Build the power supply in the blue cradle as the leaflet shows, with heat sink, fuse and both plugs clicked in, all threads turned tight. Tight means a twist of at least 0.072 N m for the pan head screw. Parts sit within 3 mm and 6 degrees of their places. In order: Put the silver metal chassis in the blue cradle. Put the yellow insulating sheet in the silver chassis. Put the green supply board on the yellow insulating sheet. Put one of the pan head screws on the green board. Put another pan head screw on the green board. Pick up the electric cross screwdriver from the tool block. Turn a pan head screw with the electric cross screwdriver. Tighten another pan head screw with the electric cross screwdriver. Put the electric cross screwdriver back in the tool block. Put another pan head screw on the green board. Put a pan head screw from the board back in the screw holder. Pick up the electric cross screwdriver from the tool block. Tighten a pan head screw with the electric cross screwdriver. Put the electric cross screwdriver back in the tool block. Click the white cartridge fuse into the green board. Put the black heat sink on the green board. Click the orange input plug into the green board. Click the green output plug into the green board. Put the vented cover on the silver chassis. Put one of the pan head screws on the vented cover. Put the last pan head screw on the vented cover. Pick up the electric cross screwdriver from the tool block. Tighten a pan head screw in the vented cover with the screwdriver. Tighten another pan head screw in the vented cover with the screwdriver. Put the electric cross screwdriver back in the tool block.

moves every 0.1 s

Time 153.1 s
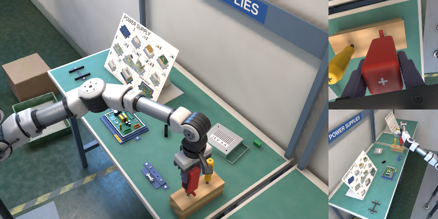C544 R522731406500600500419500441042e446685453

R500500500500500500490
R501500501500500500490
R501499501500500500490
R501493501
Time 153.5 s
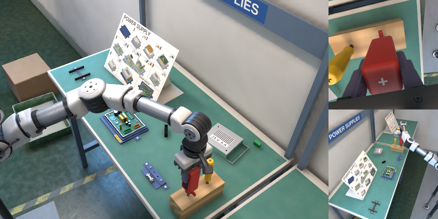C544 R522731406499600499419499441042e446685452

R500485500
R500477500
R500473500
R500468500
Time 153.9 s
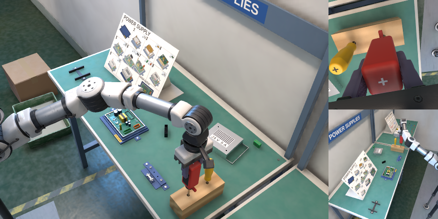C544 R522723406500600499419499441042e446682451

R500465500501500499500
R500467499
R500474500
R500485500
